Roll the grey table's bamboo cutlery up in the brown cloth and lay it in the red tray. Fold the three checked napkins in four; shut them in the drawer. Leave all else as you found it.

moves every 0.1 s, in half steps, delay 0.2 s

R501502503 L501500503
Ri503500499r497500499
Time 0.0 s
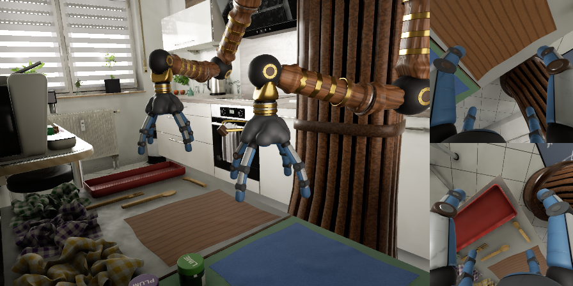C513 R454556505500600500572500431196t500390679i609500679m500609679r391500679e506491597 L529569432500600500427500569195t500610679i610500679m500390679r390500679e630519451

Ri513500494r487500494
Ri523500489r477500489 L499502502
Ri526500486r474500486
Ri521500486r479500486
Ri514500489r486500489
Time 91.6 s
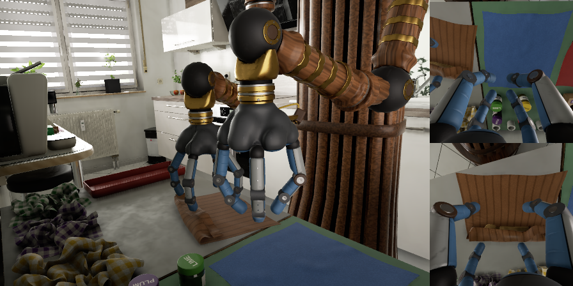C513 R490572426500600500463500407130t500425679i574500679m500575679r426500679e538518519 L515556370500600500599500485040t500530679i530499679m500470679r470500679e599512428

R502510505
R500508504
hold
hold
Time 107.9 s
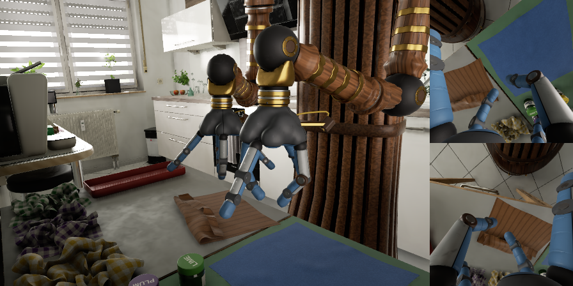C513 R500566449494600497507498400032t500474678i644500660m500525678r358500661e539517549 L524560388495600497575502434028t500526678i644500659m500478677r358500661e615517440

R505502509499494502500r499500499 L504504517498508499500i504500497
R505504509500494500500 L504504517498508499500
R503504508502494501500 L504506517499510502500
R504504506501492503500e491502490 L504506517499510502500
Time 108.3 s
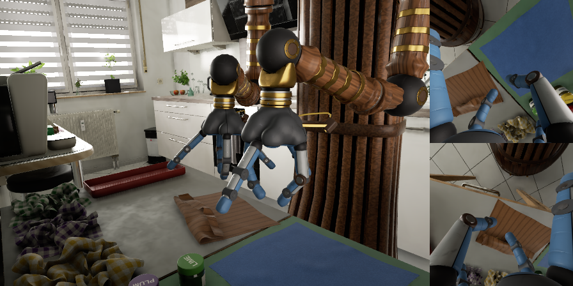C513 R501566450493600496512497401034t500473679i643500660m500527679r354500657e539517551 L525561391494600497570502429032t500526679i646500657m500474679r355500658e618518442

R506506507499492502500 L502506518497508501500
R506506507499494502500 L502506518497508501500
R505506509499494502500 L503508520497510501500
R506506507500492500500 L503510520499510502500
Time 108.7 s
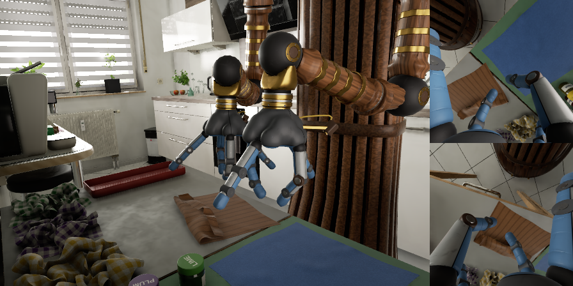C513 R502567451491600497518498402034t500473679i643500660m500527679r354500657e538516554 L525562394492600496564502423033t500526679i646500657m500474679r354500658e621518444

R504506506500492500500 L501510520500508500500
R504506506499494502500 L501510520497508501500
R506508507499494502500 L500512522497510501500
R506508507499492502500 L500512522497508501500
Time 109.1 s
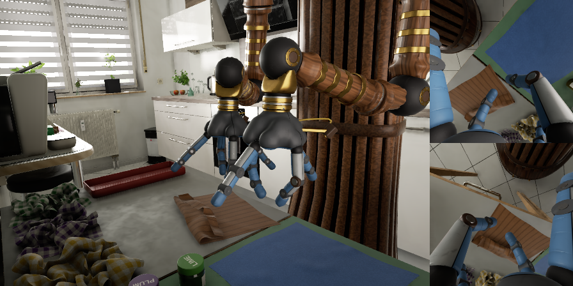C513 R503568452491600496524498403034t500473679i643500660m500527679r354500657e538516556 L526564398491600496559502419033t500526679i646500657m500474679r354500658e624519446

R504508506499492502500 L500512522497508501500
R504508506499494502500 L499512523499510502500
R504508506500494500500 L499512525499510502500
R505508504500494500500 L499514525497508501500
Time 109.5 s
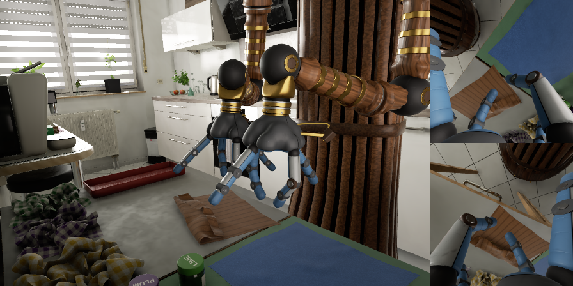C513 R504570453490599495529499404034t500473679i643500660m500527679r354500657e537516558 L526566402490599495553501415033t500526679i646500657m500474679r354500658e626519448

R507508505499492502500 L499514523497508501500
R507508505501492503500 L499514523499510502500
R505508504499494502500 L499514525499510502500
R505508504499494502500 L499514523497508501500
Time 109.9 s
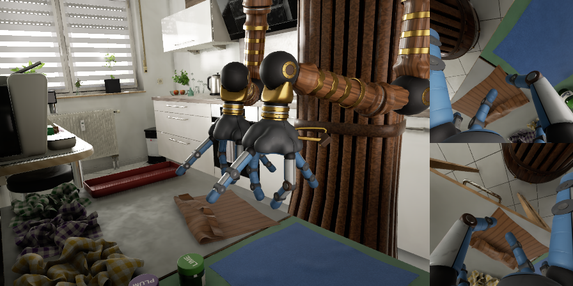C513 R506571453489599495534499406034t500473679i643500660m500527679r354500657e537515559 L525569407489599495547501412033t500526679i646500657m500474679r354500658e628519450

R504508506499494502500 L500512522497506501500
R505506504500496500500 L499510519500506500500
R503506503500496500500 L497508512500504500500
L499506508499502502500
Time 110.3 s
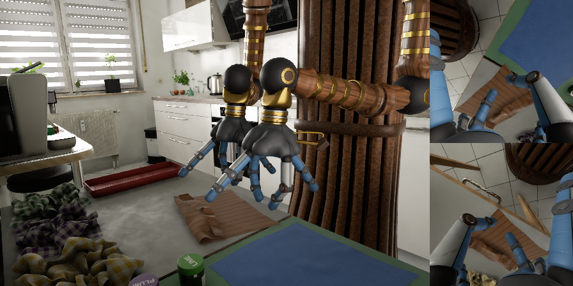C513 R507573453488599495539500408034t500473679i643500660m500527679r354500657e536515561 L525572412488599495541500409033t500526679i646500657m500474679r354500658e631519451

hold
hold
hold
R501504503 L499504502
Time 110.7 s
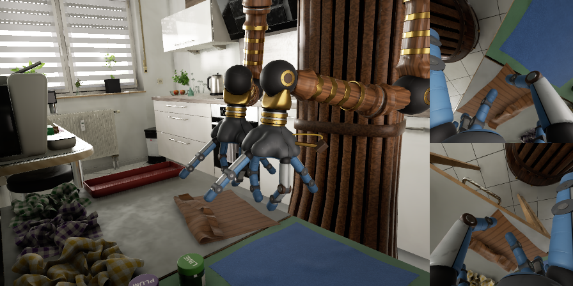C513 R507573453488599495540500408034t500473679i643500660m500527679r354500657e536515561 L525573413487599495540501409033t500526679i646500657m500474679r354500658e632519452

R501508503 L499508502
R501514503 L501512503
R501516503 L500516504
R499520502 L500518504
R499522502 L500520504
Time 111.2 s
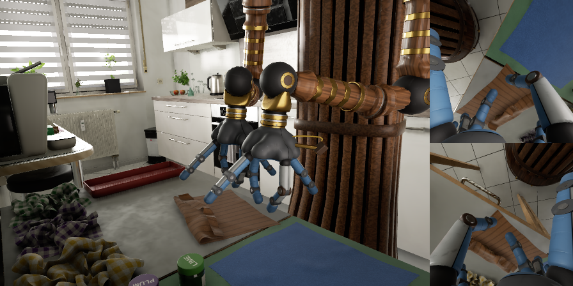C513 R507575453488599495540500408034t500473679i643500660m500527679r354500657e536515561 L525574413487599495540501409033t500526679i646500657m500474679r354500658e632519452

R501520503 L500520504
R501516503 L499518504
R499514502 L499512504
R499510502 L501508503
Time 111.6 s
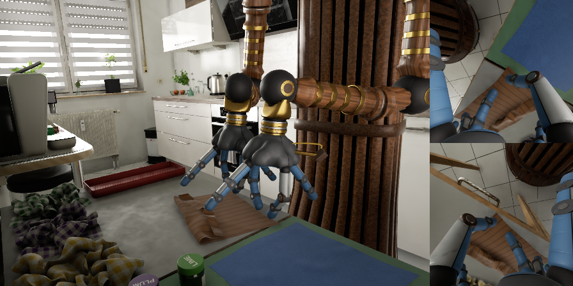C513 R507579453488599495540500408034t500473679i643500660m500527679r354500657e537515561 L525579413487599495540501409033t500526679i646500657m500474679r354500658e632519452

R501506503 L501506503
R501502503
hold
hold
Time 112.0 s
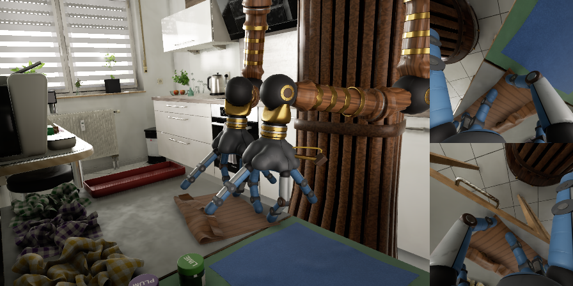C513 R507581453488599495540500408034t500473679i643500660m500527679r354500657e537515561 L525581413487599495540501409033t500526679i646500657m500474679r354500658e632519452

hold
R499504502 L499502502
L499506502
R499504502 L499508502
R499506502 L499508504
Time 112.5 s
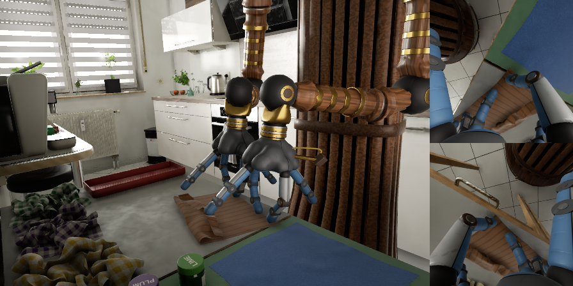C513 R507581453488599495540500408034t500473679i643500660m500527679r354500657e537515561 L525581413487599495540501409032t500526679i646500657m500474679r354500658e632519452

hold
hold
Lt500501501
Lt500502501m499499501
hold
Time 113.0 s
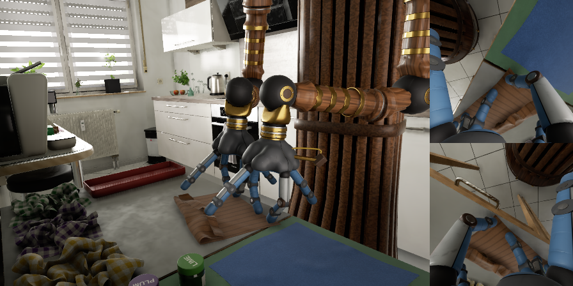C513 R507581453488599495540500408034t500473679i643500660m500527679r354500657e537515561 L525581413487599494541500409032t500526679i646500657m500474679r354500658e632519452

Rt500501500
Lm499498501
hold
Rt500502500i503500498m500498500 Lm499499500
Rt500504498i501500499m500493497r502500502 Lt500497499i498500502m500505498r502500501
Rt500509495i497500502m500486493r507500506 Lt500493497i493500506m500510495r507500506
Rt500511495i492500506m500484492 Lt500490495i493500506m500515493r508500506
Rt500507497i492500506m500490495r508500506 Lt500493497i492500506m500511495r508500506
R500502504t500502500i492500506m500497499r508500506 Lt500506504i505500496m500492505r494500495
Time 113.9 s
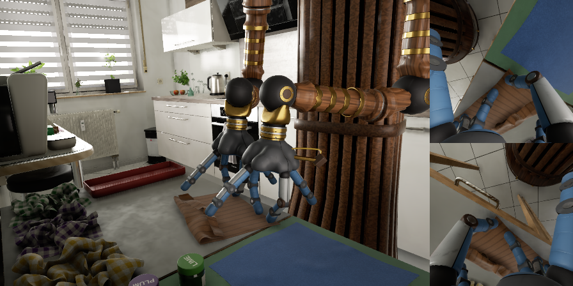C513 R507581453488599495540500408022t500478676i644500660m500520676r356500659e537515561 L525581413487599494541500409025t500523677i644500659m500479677r357500660e632519452

R501500503t500490506i508500494m500514508r493500494 Lt500508505i507500494r492500494
Rt500490505 Lt500509504m500489505r493500494
Lt500508503m500494502
Rt500496502 Lt500507503m500494502r499500499
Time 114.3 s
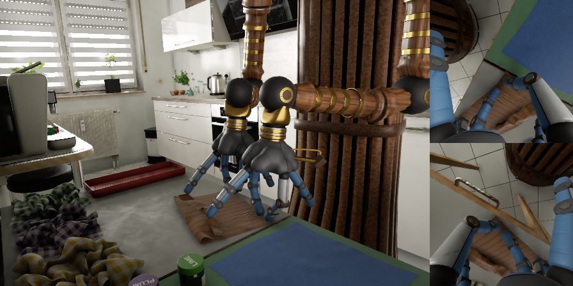C513 R507581453488599495540500408018t500480677i641500662m500518676r360500662e537515561 L524581413487599495540500409021t500521677i644500659m500480677r355500659e632519452

Rt500496502m500503501 Lt500507503
Rt500498501m500501500 Lt500502503m500499502
R499506504t500503499i499500501m500494498r502500502 Lt500497499i498500502m500506497r503500502
R499506502t500508496i495500504m500488494r507500506 Lt500491496i493500506m500515493r507500506
Rt500511494i491500507m500483491 L499508504t500487493i492500506m500519489r508500506
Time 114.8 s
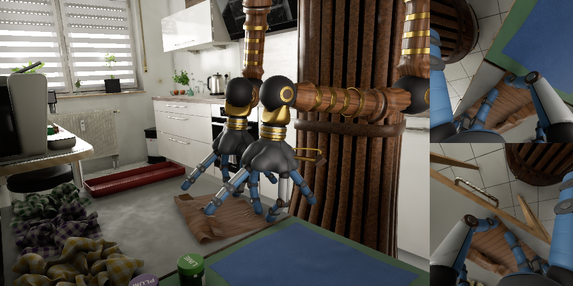C513 R507581453488599495540500408027t500477678i646500658m500523678r354500658e537515561 L524581413487599495540500409026t500523678i646500658m500477678r354500657e632519452

Rt500510495i492500506m500486492r508500506 L499506504i492500506m500515492r508500506
R501504503i492500506m500491495r508500506 Li492500506r508500506
R501500503i492500506m500496498r508500506 Li492500505m500503499r508500505
Rt500502499i492500505m500497499r508500505 Li492500505r508500505
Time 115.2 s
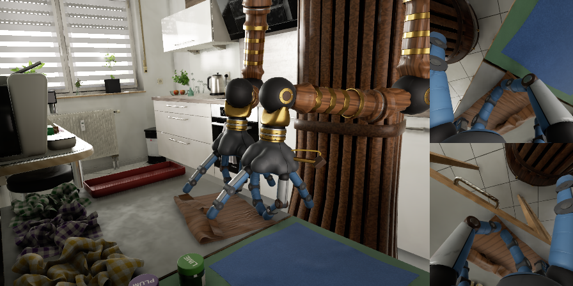C513 R507582453488599495540500408001t500487673i638500664m500508670r361500664e537515561 L524582413487599495540500409000t500511672i638500664m500494669r362500664e632519452

Rt500503499i492500505r508500505 Lt500497499i492500505m500503499r508500505
Ri492500505m500497499r508500505 Li492500505r508500504
Rt500503499i491500505r508500505 Li492500505r507500504
Rt500497506i520500485m500512509r481500486 L499498502t500502506i520500486m500488510r480500486
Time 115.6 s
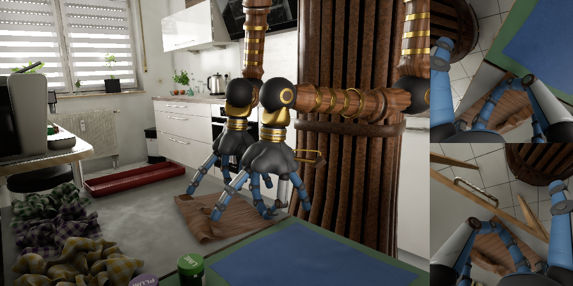C513 R507582453488599495540500408000t500489673i628500671m500505669r371500670e537515561 L524582413487599495540501409000t500511673i628500670m500495669r372500670e632519452

R499498504500502500500t500499506m500511509r478500484 L499496502501498498500t500500506m500489510
R499494504501506498500t500490504i516500489m500516507r485500489 L499494504501496498500t500510504i515500489m500484507r485500490
R499492502501508496500t500481503i507500494m500515503r493500494 L499492504501492496500t500517502i506500494m500485502r494500495
R499490502500508496500t500485500m500512501 L499488502502490494500t500523501i503500497m500484500
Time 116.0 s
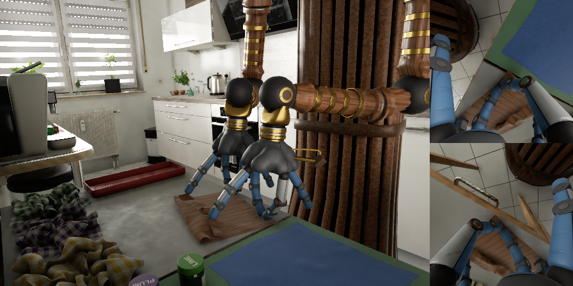C513 R507581453488599495539500408006t500488678i639500663m500513676r361500663e537515561 L524581413487599495541501409003t500510677i640500663m500487677r360500663e632519452

R497490501500510496500 L497486501502490494500t500511500m500491500r498500498
R497492501502514494500t500499499 L497488503502488494500t500502500m500497500
R497496501502514494500 L497494503504488495500
R497500501500512494500 L497498501505488493500
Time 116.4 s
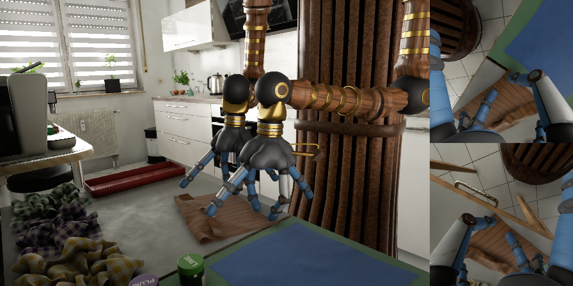C513 R507579453491600496533499405037t500471679i645500658m500527679r354500658e538515559 L524579413491599496547501412041t500532679i646500658m500471678r355500658e629519451

R497502501501512492500 L497500501503488493500t500499500
R497502503503512493500 L499502504503488493500
R497502503502510494500 L497502501502490494500
R497502501501508496500 L497502501501492496500
